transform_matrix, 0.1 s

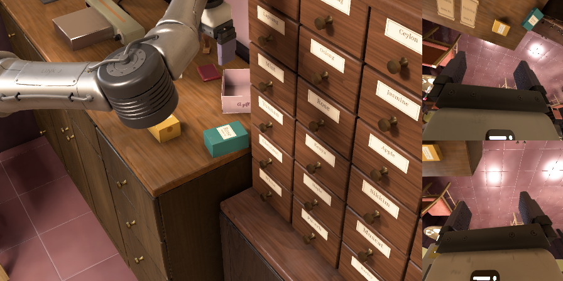R 469 -407 468, 0 0 -100, 0 -100 0, 94. L 620 24 517, 0 0 -100, 0 -100 0, 94. Base. Camera -183 -1204 1079, 48 60 -64, 75 -66 -6
right matrix: 1.000 0.000 -0.001 0.469 0.000 -1.000 -0.002 -0.407 -0.001 0.002 -1.000 0.468; gripper: 0.094
left matrix: 1.000 0.000 -0.001 0.620 0.000 -1.000 -0.002 0.024 -0.001 0.002 -1.000 0.517; gripper: 0.094
base: 0.000 0.000 0.000

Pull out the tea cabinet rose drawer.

right matrix: 1.000 0.000 0.000 0.469 0.000 -1.000 0.000 -0.407 0.000 0.000 -1.000 0.468
left matrix: 1.000 0.000 -0.001 0.621 0.000 -1.000 0.000 0.024 -0.001 0.000 -1.000 0.517
base: 0.000 -0.002 -0.001
